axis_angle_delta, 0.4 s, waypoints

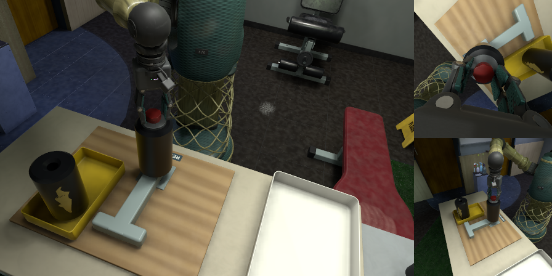R 847 -89 285, 0 0 -100, 40 -92 0, 50. Camera 1414 43 778, -71 2 -71, -7 99 9

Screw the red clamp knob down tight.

position: 0.0 0.0 0.0; rotation: 0.00 0.00 1.00 45.2
